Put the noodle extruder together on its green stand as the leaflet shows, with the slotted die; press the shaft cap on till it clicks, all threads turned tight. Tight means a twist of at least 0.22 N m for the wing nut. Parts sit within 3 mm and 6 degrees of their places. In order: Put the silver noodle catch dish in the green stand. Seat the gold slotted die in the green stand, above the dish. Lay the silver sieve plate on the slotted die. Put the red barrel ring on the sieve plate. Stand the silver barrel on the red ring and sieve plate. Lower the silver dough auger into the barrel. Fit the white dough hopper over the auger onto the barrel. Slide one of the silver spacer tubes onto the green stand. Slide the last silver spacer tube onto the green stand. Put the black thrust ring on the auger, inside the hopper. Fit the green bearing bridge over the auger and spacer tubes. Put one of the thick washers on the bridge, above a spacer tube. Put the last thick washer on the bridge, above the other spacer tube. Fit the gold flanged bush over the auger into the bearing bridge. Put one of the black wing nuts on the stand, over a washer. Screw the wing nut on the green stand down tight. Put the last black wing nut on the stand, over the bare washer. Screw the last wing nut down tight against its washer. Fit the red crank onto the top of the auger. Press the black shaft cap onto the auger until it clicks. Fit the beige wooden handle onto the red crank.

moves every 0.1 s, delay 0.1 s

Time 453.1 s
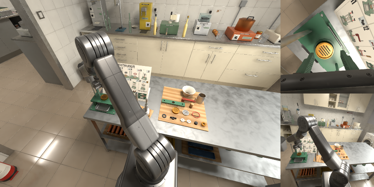C545 R433658411500600500568500573067e468546344 E513545

R513483543
R517487542
R526487533
R535485521
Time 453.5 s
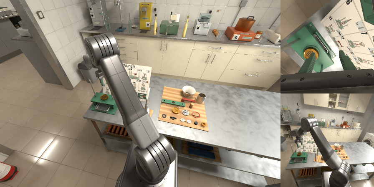C545 R439651428500600500568500573060e472551352 E513545

R546483504
R555482490
R559481481
R559483478
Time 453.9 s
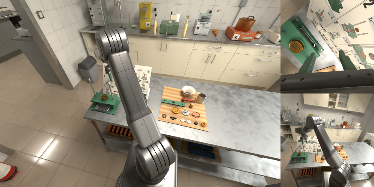C545 R460644429500600500568500573060e485541349 E513545

R559484477500501500500
R560484477
R561486477
R561490476
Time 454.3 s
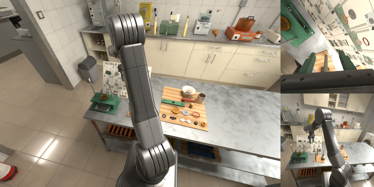C545 R486637420499600500569500573060e498530340 E513545

R561494476
R561498476500501499500
R562503477
R561508477
